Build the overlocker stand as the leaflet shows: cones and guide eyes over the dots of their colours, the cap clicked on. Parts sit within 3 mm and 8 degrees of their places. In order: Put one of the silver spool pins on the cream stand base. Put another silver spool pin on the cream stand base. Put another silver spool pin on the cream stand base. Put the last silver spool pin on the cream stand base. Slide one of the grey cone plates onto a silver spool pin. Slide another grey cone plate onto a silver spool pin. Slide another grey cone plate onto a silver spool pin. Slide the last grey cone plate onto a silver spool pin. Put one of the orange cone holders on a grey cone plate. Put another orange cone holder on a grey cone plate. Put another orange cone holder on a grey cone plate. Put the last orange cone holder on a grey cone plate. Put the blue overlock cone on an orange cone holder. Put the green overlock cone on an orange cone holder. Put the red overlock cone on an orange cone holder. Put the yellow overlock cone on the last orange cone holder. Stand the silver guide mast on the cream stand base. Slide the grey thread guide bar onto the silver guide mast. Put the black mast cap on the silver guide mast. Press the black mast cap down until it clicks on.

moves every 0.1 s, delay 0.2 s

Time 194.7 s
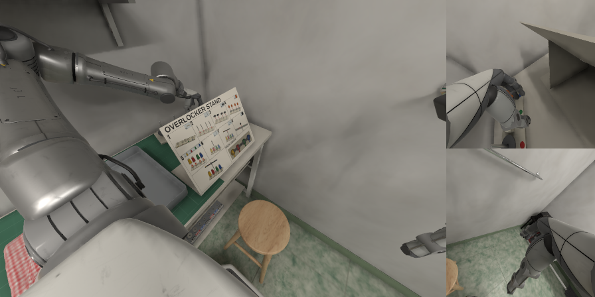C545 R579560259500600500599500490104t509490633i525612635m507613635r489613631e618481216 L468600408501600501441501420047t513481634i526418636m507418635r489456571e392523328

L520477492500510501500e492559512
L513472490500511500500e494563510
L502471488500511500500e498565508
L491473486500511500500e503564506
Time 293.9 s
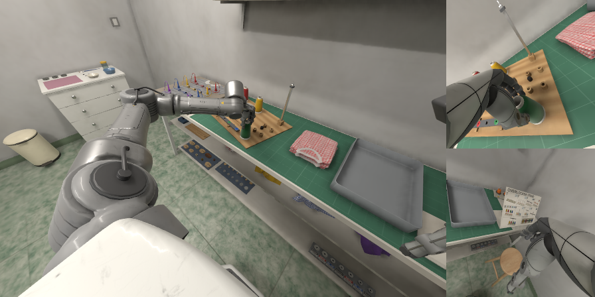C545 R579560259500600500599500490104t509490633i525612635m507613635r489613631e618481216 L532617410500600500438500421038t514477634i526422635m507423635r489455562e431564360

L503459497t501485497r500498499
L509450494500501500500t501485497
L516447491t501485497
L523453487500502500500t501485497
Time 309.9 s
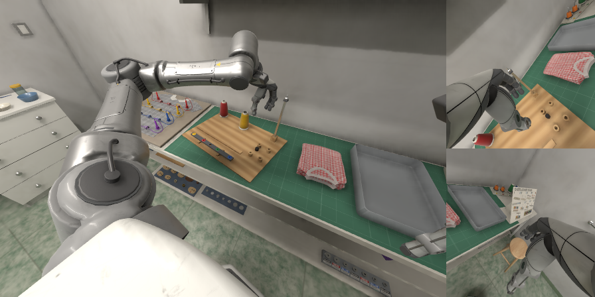C545 R579560259500600500599500490104t509490633i525612635m507613635r489613631e618481216 L539578378500600502418501443056t513485634i525413635m507413636r489456571e430544360

hold
hold
hold
L498493502
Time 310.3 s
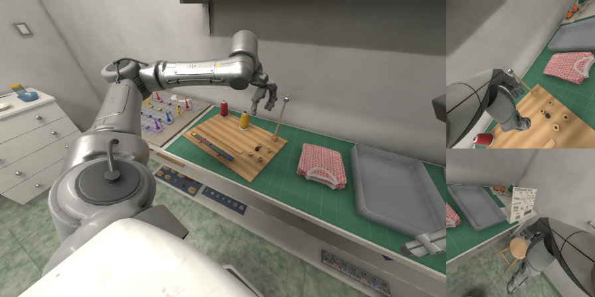C545 R579560259500600500599500490104t509490633i525612635m507613635r489613631e618481216 L539578378500600502418501443056t513485634i525413635m507413636r489456571e430544360

L496489507
L492493518500498500500
L487501528500495500500
L483508537500493500500
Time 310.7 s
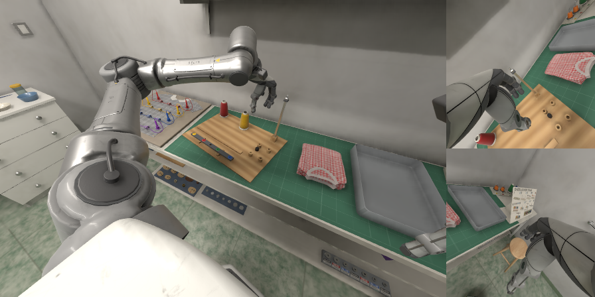C545 R579560259500600500599500490104t509490633i525612635m507613635r489613631e618481216 L537575382500600502419501442056t513485634i525413635m507413636r489456571e429543360

L480511543500493500500
L479513546500492500500
L479513546500492500500
L479514545501492500500
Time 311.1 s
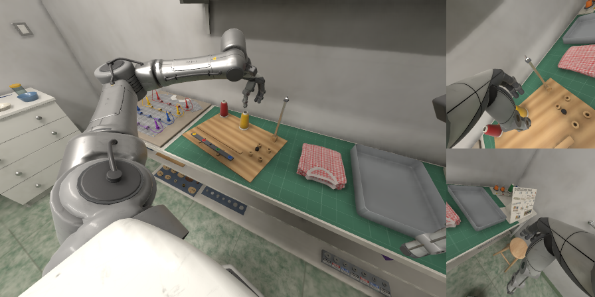C545 R579560259500600500599500490104t509490633i525612635m507613635r489613631e618481216 L529580400499600501425500434056t513485634i525413635m507413636r489456571e426545359

L479514546501492500500
L479514546501491500500e504507502
L479513546500491500500e507507503
L480513546501492500500e510507504
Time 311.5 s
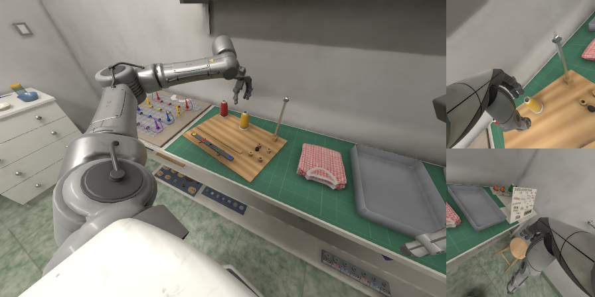C545 R579560259500600500599500490104t509490633i525612635m507613635r489613631e618481215 L521586420500600500433500426056t513485634i525413635m507413636r489456571e426548359

L480513546501492500500
L480513546501492500500
L479513546501491500500
L480514545501491500500
